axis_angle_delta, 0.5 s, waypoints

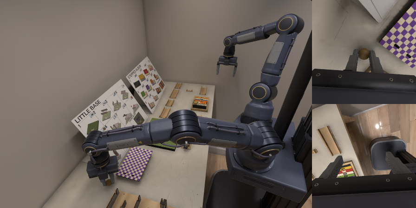R 295 -422 175, 0 0 -100, -100 3 0, 98. L 574 535 29, 0 0 -100, -75 -66 0, 24. Camera 157 793 667, 44 -72 -53, -87 -48 -7

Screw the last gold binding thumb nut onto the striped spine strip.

right position: 0.0 0.0 0.0; rotation: 0.47 -0.07 -0.88 0.1; gripper: 9.9
left position: -1.8 -6.0 6.2; rotation: 0.00 0.00 1.00 13.9; gripper: 2.2
